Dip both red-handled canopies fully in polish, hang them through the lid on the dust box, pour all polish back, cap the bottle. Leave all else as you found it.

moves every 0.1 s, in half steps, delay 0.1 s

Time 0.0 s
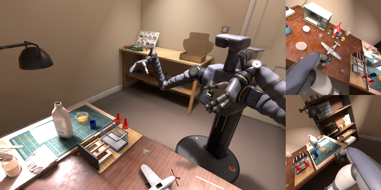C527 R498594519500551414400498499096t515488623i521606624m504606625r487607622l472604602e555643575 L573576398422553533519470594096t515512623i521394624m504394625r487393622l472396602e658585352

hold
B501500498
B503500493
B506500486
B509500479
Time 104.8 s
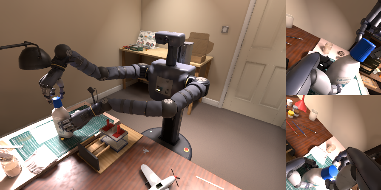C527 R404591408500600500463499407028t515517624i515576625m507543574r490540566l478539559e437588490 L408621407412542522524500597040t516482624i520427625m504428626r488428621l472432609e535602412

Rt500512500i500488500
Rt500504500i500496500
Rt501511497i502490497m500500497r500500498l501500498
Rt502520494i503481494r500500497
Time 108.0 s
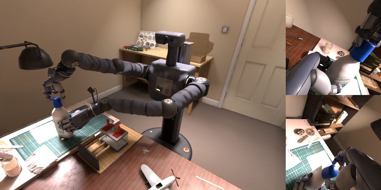C527 R403591408500600500402500518028t514517624i516576625m507544569r490540561l478540555e466569471 L408621407412542522524500597040t515482624i521427626m504427626r488428622l472432609e535602412

R500500498500486500500m500500503r500500502e441540523
R500500502500480500500r500500502l500500502
R498500504500478500500r500500502
R502500502500478500500r500500502l500500502
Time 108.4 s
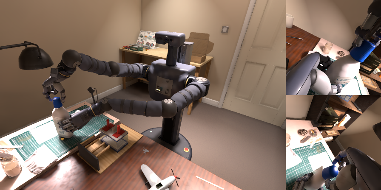C527 R403591408500600500400500509028t515517624i515576625m506544574r490540564l479539558e456575474 L407621407412542522524500597040t515482624i521427626m504427626r488428622l472432609e535602412

R502500500500478500500
R500500500500478498500
R500500500500476498500
R500500500500464500500 Lt501479496i499512498m501508498r500503499
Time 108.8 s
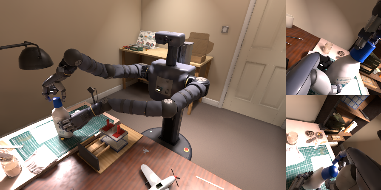C527 R403591408499600501400499495028t515517624i515577625m506544574r490540566l479539560e450580478 L407621407412542522524500597040t515482624i521427626m504427626r488428622l472432609e535602412

R500500500498438500500e450530544
R500500502498418500500
R500500504500410500500
R502498500500408500500
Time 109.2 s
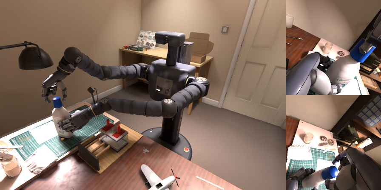C527 R403591408499600500412500452028t515517624i515577625m506544574r490540566l479539560e440586486 L407621407412542522524500597040t515482624i521428626m504428626r488428621l472432609e535602412

R502498498500408498500
R500500500498426498500
R498498500498462500500
R500500500
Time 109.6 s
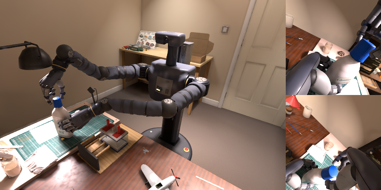C527 R404591408500600501454501411028t515517624i515577625m506544574r490540566l479539560e437588491 L408621407412542522524500597040t515483624i521428626m504428626r488428621l472432609e535602412

hold
hold
Rt500508500i500493500
Rt500512500i500489500
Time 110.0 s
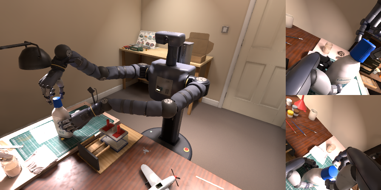C527 R404591408500600500463500407028t515517624i515577625m506544574r490540566l479539560e437588491 L407621407412542522524500597040t515483624i521428626m504428626r488428621l472432609e535602412

Ri500489500
Rt501503499i501497499l500500499
Rt502510497i502491497m500500497r500500498l501500498
Rt502520494i503482494r500500497l501500497
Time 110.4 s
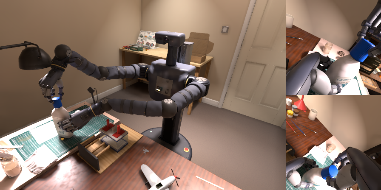C527 R404591408500600500463500407017t514524625i515569625m506544574r490540566l479539560e437588491 L408621407412542522524500597040t516482624i521427626m504428626r488428621l472432609e535602412

R500498500500516500500t502522493i503480494m500500497
R500498500500554500500t502524493i503478493m500500497r500500497l501500497
R502500500500582500500m500500497r500500497
R502500498500592500500m500500497l501500497
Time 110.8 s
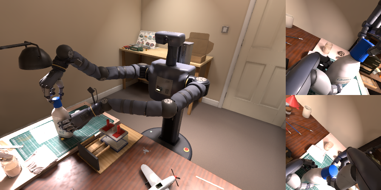C527 R403591408500600500447500415015t514526624i517568624m506544571r490540563l479539557e437588491 L407621407412542522524500597040t516482624i521427626m504427626r488428621l472432609e535602412

R500500498500596500500t505524493m500500497r500500497e533472464
R500500500500596500500m500500497l500500498
R500500500500582502500
R500498500500558502500t506524492m500500497r500501498l500501498
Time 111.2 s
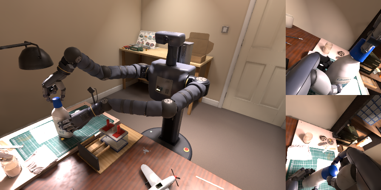C527 R403591408500600500405500469015t513526624i517567624m506544567r490540559l480539554e443584483 L408621407412542522524500597040t516482624i521427626m504427626r488428621l472432609e535602412

R500500502502540500500
R500500502502532500500
R500498500500530500500t506524493m500501498r499501499l500501499
R500500498500528500500
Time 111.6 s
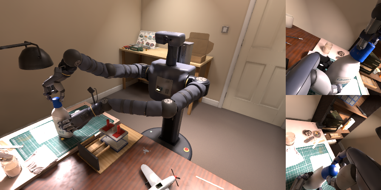C527 R403591408500600500400500504015t514526624i517568625m506544564r491540558l479540552e453578476 L407621407412542522524500597040t516482624i521427626m504427626r488428621l472432609e535602412

R500500500500522500500e577450467
Rr500501499l500501499
hold
R498500502
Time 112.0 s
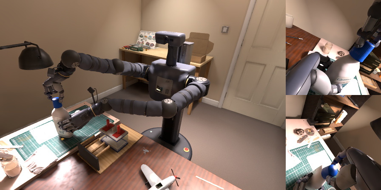C527 R404591408500600500402500519016t515526624i517568625m506545562r490541557l479541551e465569471 L408621407412542522524500597040t516482624i521427626m504427626r488428621l472432609e535602412

Rt505524492r500502499e506494497
hold
hold
hold
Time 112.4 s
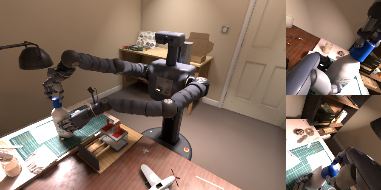C527 R403591408500600500402500519016t516526624i517568625m506545562r490543556l478542551e466569471 L408621407412542522524500597040t516482624i521427626m504427626r488428621l472432609e535602412

R500500502500502500500
Rt504522493i502480494
Rt501510498i500491498
Rt500499500i500501500
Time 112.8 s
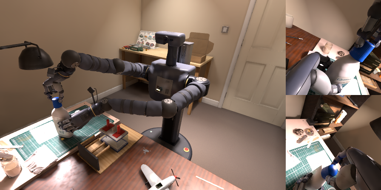C527 R403591408500600500402500520016t516526624i517568625m506545562r490543556l478542550e466569470 L408621407412542522524500597040t516482624i521427626m504427626r488428621l472432609e535602412

Rt500498500i500502500
Rt501497500i501503500
Rt500497500i500503500
Rt500493500i500506500m500499504r500499502l500500502
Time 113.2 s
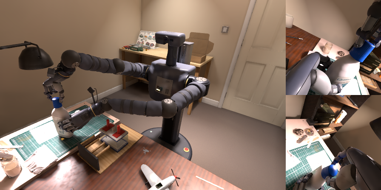C527 R403591408500600500402500520020t515523624i517570625m506545562r490543556l478542550e466569470 L408621407412542522524500597040t516482624i521427626m504427626r488428621l472432609e535602412

Rt500494500i499504500m500498507r500498506l500499503
Rt500496500m500499509r500498504l501498506
Rr500497504l500499503
Ri499501500m500501505r500498504
